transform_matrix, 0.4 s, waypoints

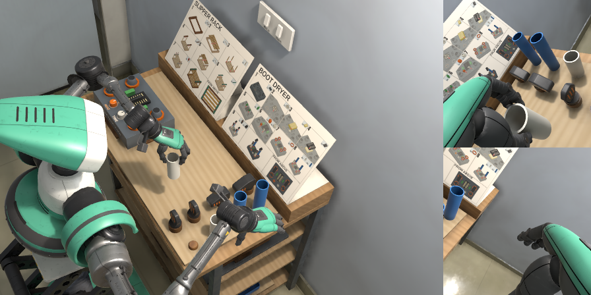R 431 -412 1105, 0 0 -100, 100 0 0, 96, tips 15 -12 123, 21 106 124, 4 106 125, -13 107 122, -28 104 102. L 399 -1 999, 0 -1 -100, -87 50 -1, 34, tips 15 -21 124, 25 -70 125, 6 -70 125, -10 -43 56, -22 -42 51. Base. Camera -104 -943 2378, 38 51 -77, 84 -54 5
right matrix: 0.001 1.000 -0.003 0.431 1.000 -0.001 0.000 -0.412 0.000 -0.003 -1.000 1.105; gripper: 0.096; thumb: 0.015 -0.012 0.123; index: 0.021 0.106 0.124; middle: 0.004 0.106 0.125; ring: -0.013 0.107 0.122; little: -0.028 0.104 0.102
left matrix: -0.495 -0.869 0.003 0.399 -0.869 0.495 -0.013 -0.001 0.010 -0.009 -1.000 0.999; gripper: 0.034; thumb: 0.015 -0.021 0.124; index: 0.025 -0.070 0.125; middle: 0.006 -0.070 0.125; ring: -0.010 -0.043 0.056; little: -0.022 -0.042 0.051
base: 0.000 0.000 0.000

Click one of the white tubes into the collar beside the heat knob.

right matrix: 0.001 1.000 -0.004 0.431 1.000 -0.001 -0.001 -0.412 -0.001 -0.004 -1.000 1.105
left matrix: -0.495 -0.869 0.000 0.419 -0.869 0.495 -0.008 0.146 0.007 -0.004 -1.000 0.998; gripper: 0.020; thumb: 0.018 -0.054 0.113; index: 0.022 -0.053 0.120; middle: 0.005 -0.054 0.119; little: -0.021 -0.041 0.051
